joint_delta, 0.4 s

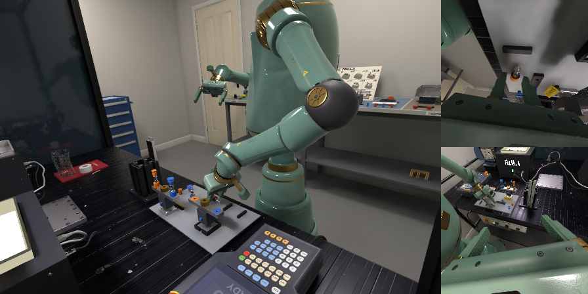R joints 9 55 -25 138 -118 60 -52, 321 -109 295, 23 82 -53, 97 -19 13, 110. L joints -27 56 -22 114 60 -35 -19, 252 272 34, 36 -44 -82, 78 63 0, 32. Torso joints 454. Base. Camera 109 954 450, 15 -93 -33, -99 -13 -8

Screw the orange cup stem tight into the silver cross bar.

L505493492486499508489500 B500500500
